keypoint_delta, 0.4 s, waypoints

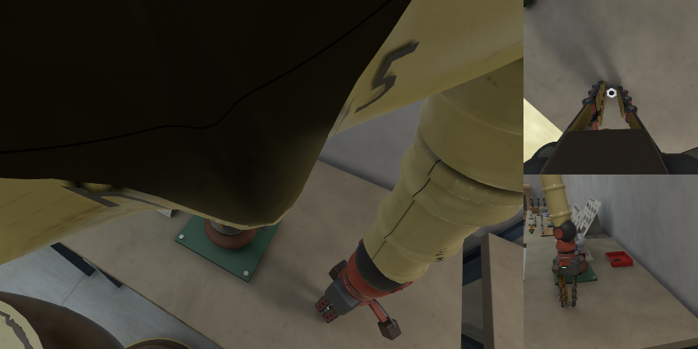R 215 647 147, 1 100 0, 84 -1 54, 23. Base. Camera 672, 7 78 63, 100 -9 0

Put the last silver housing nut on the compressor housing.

R500499500520501513481501488 B500500500
